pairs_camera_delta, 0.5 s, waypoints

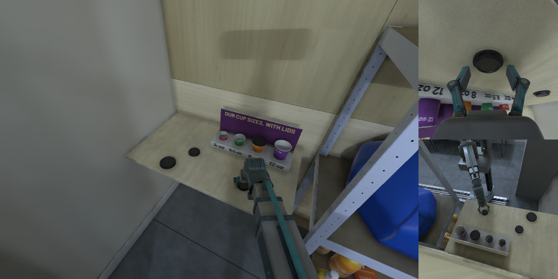R 174 213 913, -1 47 88, -100 2 -2, 74. Camera 783, 0 -76 -65

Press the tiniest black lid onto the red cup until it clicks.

position x=+0 y=+1 z=+2 rotation rx=+0.1 ry=-0.1 rz=+0.1 grip=-34
